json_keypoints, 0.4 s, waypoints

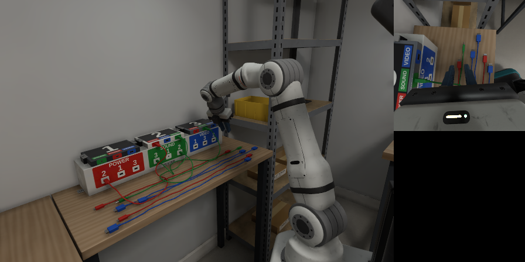R 469 -397 133, -11 -49 -87, -98 22 1, 24. Camera 94 611 481, 44 -84 -31, -89 -45 -5
{"arm": {"points": [482.7, -338.3, 237.0, 490.5, -401.3, 132.9, 447.7, -391.8, 133.1]}}

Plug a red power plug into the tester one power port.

{"arm": {"points": [480.8, -354.9, 148.4, 482.5, -418.2, 44.2, 440.9, -404.5, 44.4]}}
